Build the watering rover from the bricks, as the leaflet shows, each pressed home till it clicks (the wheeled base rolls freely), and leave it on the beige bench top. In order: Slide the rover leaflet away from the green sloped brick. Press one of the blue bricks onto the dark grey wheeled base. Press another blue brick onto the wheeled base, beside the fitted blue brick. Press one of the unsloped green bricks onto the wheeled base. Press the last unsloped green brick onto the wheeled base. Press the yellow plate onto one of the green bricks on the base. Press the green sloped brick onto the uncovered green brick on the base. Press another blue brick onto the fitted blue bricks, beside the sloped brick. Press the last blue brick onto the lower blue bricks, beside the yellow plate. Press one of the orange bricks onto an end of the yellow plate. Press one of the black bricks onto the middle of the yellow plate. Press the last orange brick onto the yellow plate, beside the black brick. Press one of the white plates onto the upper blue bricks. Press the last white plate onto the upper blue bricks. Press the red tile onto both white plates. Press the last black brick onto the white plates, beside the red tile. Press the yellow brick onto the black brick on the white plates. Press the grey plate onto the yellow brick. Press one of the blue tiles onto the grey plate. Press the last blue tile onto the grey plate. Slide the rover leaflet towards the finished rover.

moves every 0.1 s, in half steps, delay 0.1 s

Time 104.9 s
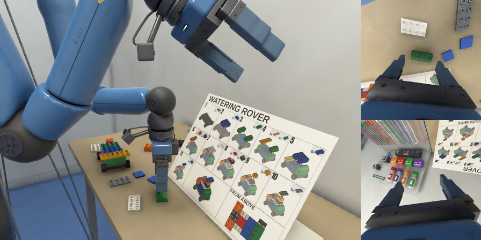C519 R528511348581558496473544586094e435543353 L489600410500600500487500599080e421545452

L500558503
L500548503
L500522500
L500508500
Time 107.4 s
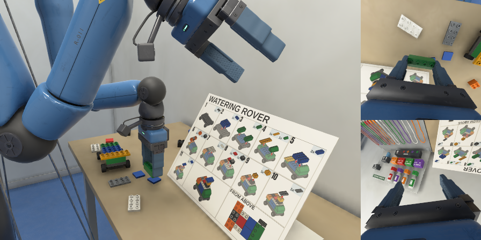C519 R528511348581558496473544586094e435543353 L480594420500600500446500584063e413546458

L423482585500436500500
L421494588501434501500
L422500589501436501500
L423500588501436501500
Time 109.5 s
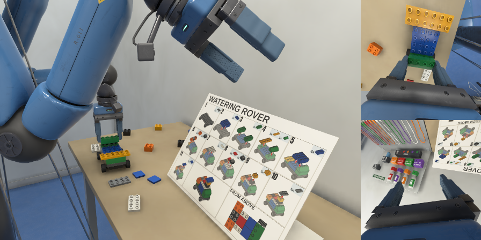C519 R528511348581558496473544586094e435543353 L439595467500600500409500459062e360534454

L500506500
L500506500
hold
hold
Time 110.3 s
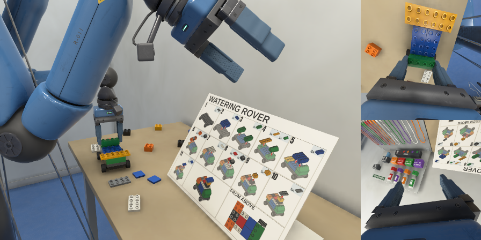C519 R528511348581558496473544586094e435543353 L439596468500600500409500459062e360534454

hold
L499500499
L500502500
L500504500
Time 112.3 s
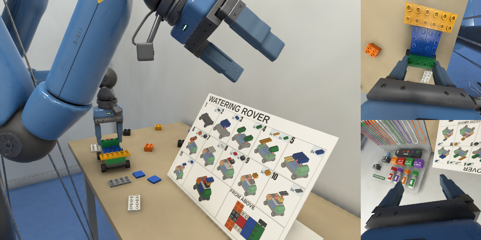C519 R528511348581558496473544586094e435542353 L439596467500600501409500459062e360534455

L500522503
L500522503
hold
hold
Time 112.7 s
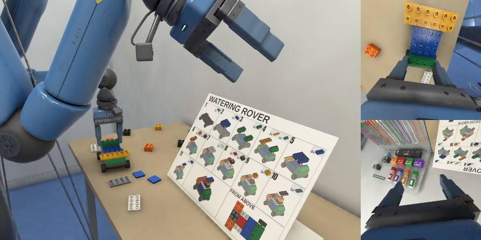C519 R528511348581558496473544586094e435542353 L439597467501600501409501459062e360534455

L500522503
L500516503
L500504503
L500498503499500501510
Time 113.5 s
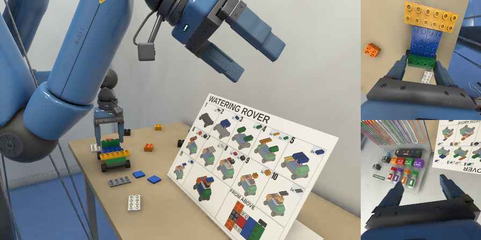C519 R528511348581558496473544586094e435543353 L439597468500600500409500459072e360534454

hold
L501492501
L501476501
L510462507500500500507
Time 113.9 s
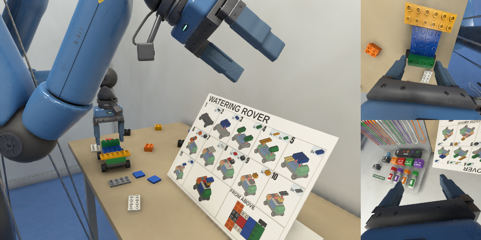C519 R528511348581558496473544586094e435543353 L439595468500600500409500459072e360534454

L525452518
L547458533500498500500
L570476549
L593492558501498501500
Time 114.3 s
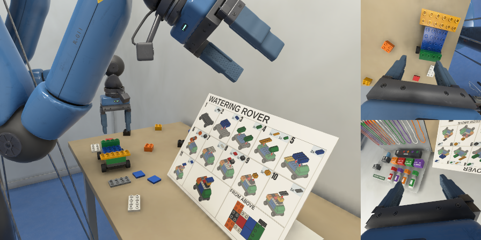C519 R528511348581558496473544586094e435543353 L447586473501600500409500458079e368538452

L607498562501496501500
L615500556
L619500548500498500500
L622498540501498499500
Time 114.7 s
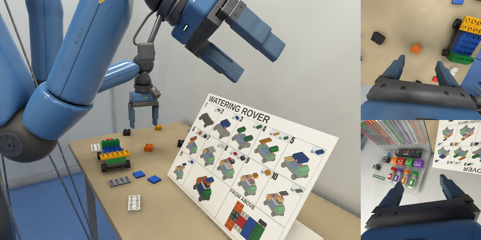C519 R528511348581558496473544586094e435543353 L471586486500600500410500457079e395546458

L625498531501496499500
L628498520
L628498512500498500500
L627500502500496497500
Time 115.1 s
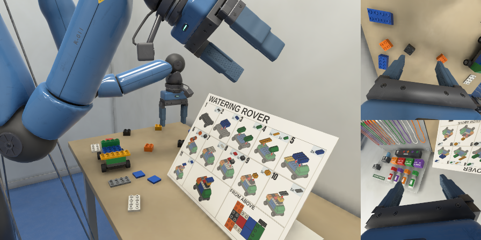C519 R528511348581558496473544586094e435543353 L499586492499600500411499455079e422545467

L623500494500496497500
L612500488
L595502485
L573514484500498497500
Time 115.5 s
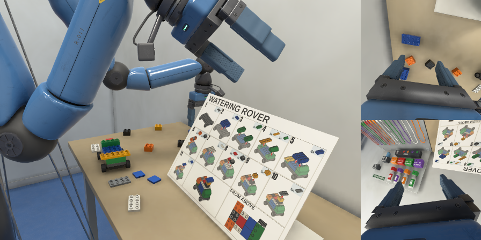C519 R528511348581558496473544586094e435543353 L525586491499600500412499453079e446537472

L551534488
L530548491
L512554495
L501548499
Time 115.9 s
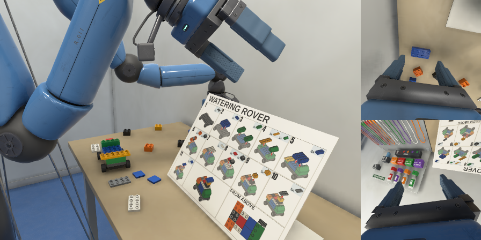C519 R528511348581558496473544586094e435543353 L536594489500600500412500452079e457530473

L500532500
L500516500
L499506499
hold
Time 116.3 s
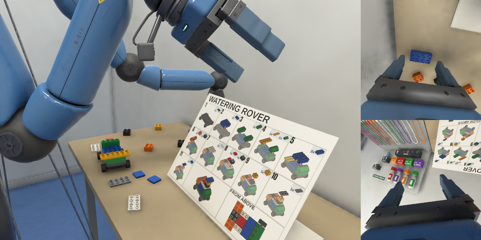C519 R528511348581558496473544586094e435543353 L536600489500600500412500452079e458529473

hold
hold
L499532501500498500500
L499560501
L500548500
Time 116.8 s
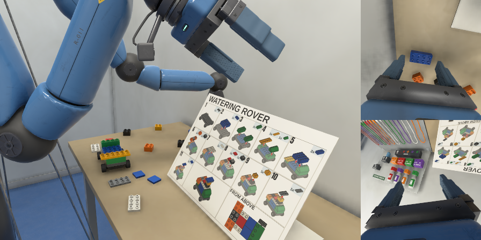C519 R528511348581558496473544586094e435543353 L536603489500600500413500452079e459529473

L501522501500500500500
L500508500
hold
hold
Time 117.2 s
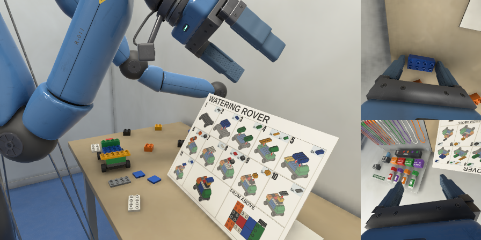C519 R529511348581558496473544586094e435543353 L536610489500600500413500451079e461527473

L500500500500500500460
L500500500500500500460
L500498500500500500460
hold
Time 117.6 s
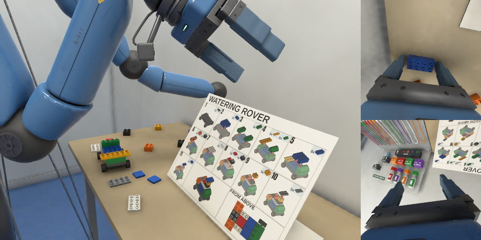C519 R528511348581558496473544586094e435543353 L536610489500600500413500451079e461527473

hold
L499500501500500500460
L499500501500500500490
L500500500500500500490
L500500500500500500490
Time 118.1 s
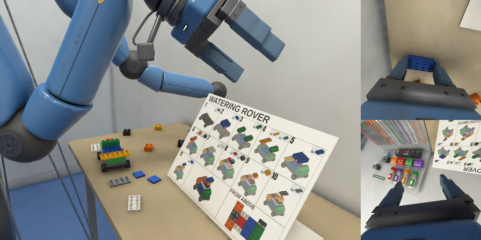C519 R528511348581558496473544586094e435543353 L536610489500600500413500451062e461527473

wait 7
L494484500
L487466501
L472444505
L452428507
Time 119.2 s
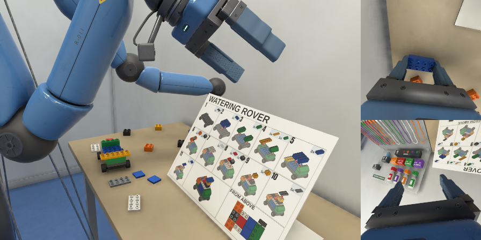C519 R529511348581558496473544586094e435543353 L534605489500600500413500451062e458529473

L423428506499502501500
L401438505500504503500
L384454502
L374472494500502503500
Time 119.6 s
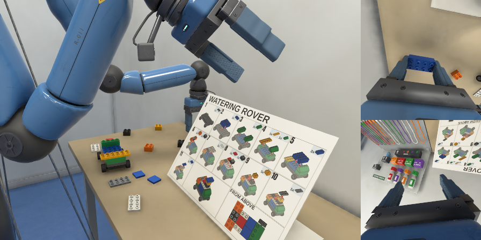C519 R528511348581558496473544586094e435543353 L515590490500600500412500453062e441539471

L373486484499504501500
L375496477500504500500
L377500467501504501500
L377502459500504503500
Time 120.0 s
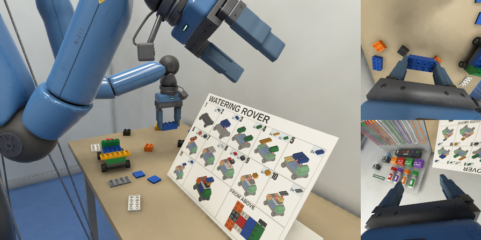C519 R528511348581558496473544586094e435543353 L488587486501600500411501455062e416546465

L381502449
L386500442499502501500
L395500437499504501500
L403500434
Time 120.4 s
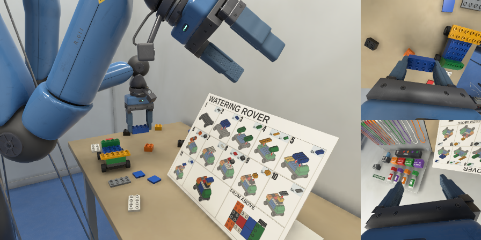C519 R528511348581558496473544586094e435543353 L462587475500600500410500457062e389545458

L420500441500502500500
L435500448500502500500
L455502460
L473502474
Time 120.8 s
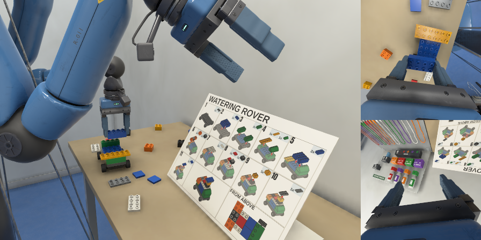C519 R528511348581558496473544586094e435543353 L445587462500600501409500459062e367538461

L486506485
L496510493
L499508499
L500504500500502500500
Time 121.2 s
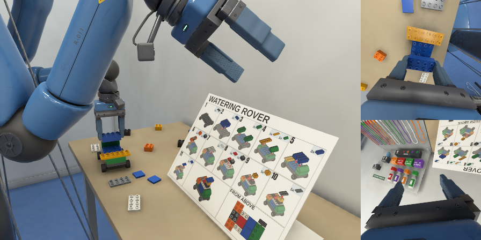C519 R528511348581558496473544586094e435543353 L442589459500600500409500459062e363536465

hold
hold
L500506503
L500514506499502499500
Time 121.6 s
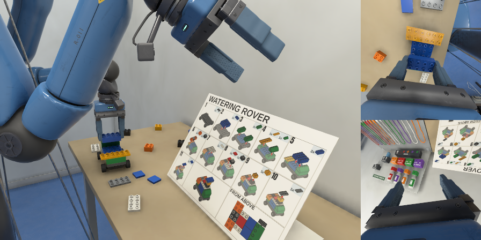C519 R528511348581558496473544586094e435543353 L442589459500600500409500459062e363536465

L500522503
L500526500500500500500
L499522501
L500514503
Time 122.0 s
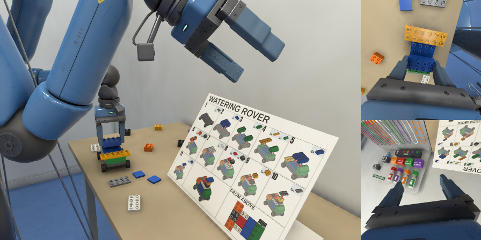C519 R528511348581558496473544586094e435543353 L442594460500600500408500460062e363536464

L499510501
L499508501
hold
L500502500
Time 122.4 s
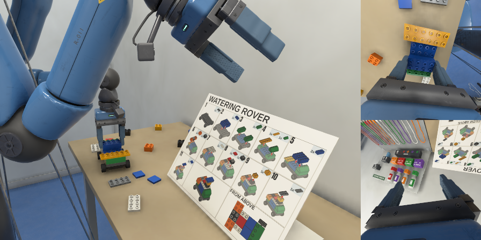C519 R528511348581558496473544586094e435543353 L442596460500600500408500460062e362536463

hold
hold
hold
L500508500
L500514500
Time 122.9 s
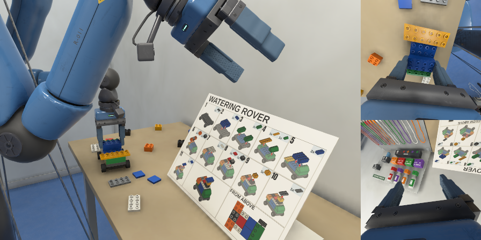C519 R528511348581558496473544586094e435543353 L442596460500600500408500460062e362536463

L500518500
L499524501
L500524503
L500524503
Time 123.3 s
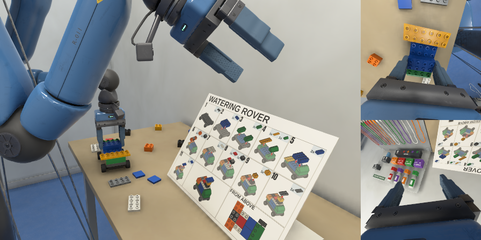C519 R528511348581558496473544586094e435542353 L442597460501600500408500460063e362536464

hold
hold
hold
L500510503
